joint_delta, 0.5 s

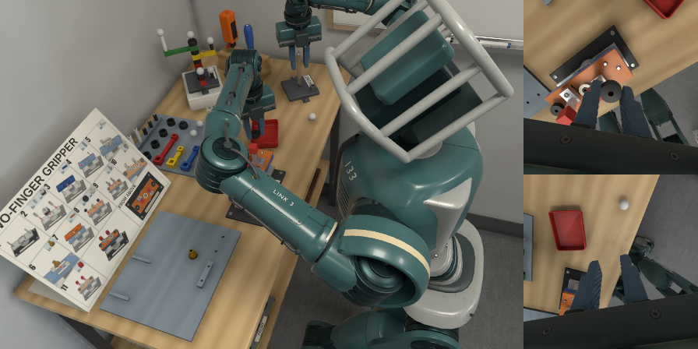R joints 127 75 -98 113 -70 111 -80, 353 -359 256, 1 0 -100, -86 -50 -1, 24. L joints 111 -10 -95 71 112 -89 31, 407 -136 189, 1 0 -100, -74 -67 -1, 24. Torso joints 315. Base. Camera 37 580 931, 30 -59 -75, -93 -35 -10

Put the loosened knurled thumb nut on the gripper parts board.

R501500500500500501500500 L489660501579474474278496
